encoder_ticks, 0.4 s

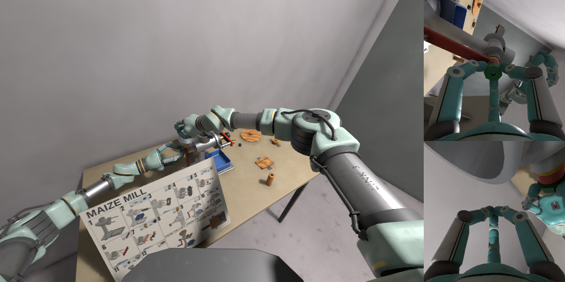R joints 91 8 -105 70 -106 22 102, 679 153 1051, 48 69 -54, -83 56 -1, 0, tips 0 -8 146, 5 4 147, -8 3 146. L joints 42 43 -59 76 -23 41 -66, 617 149 972, 50 -86 0, 73 43 54, 26, tips 0 20 145, 20 -11 146, -17 -11 145. Torso joints 424. Base. Camera 112 3 1468, 76 1 -65, 1 -100 0
3080,2133,850,2843,843,2301,3211,0,0,-8,146,5,4,147,-8,3,146,2530,2540,1377,2909,1791,2514,1297,26,0,20,145,20,-11,146,-17,-11,145,424,0,0,2048

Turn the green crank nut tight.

3080,2133,850,2842,845,2301,3209,0,0,-5,145,0,1,144,-3,0,144,2533,2541,1366,2906,1807,2515,1336,27,0,22,146,22,-12,146,-19,-11,146,424,0,0,2048
